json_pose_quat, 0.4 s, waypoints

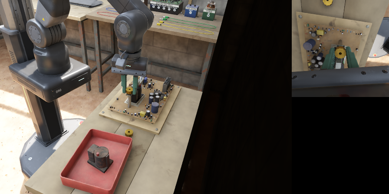R 530 -16 942, 0 0 -100, -89 -46 0, 25. Camera 922 -502 1375, -44 67 -59, 81 59 6
{"arm": {"position": [0.530, -0.016, 0.942], "rotation": [0.001, -0.854, 0.520, 0.000], "gripper": 0.025}}

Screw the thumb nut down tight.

{"arm": {"rotation": [0.000, -0.518, 0.855, -0.001], "gripper": 0.000}}
